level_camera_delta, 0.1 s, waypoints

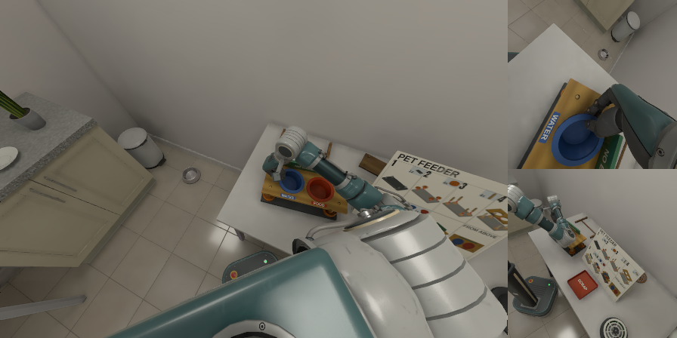R 100 599 311, 44 89 -11, -81 44 39, 0, tips 14 34 125, 24 49 125, 5 50 123, -10 43 56, -22 42 51. Base. Camera 725, 0 86 50, 100 0 0

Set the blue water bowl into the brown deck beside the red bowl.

R498498501500500500501t500500500i500501500m500501500r500500500l500500500 B500500500
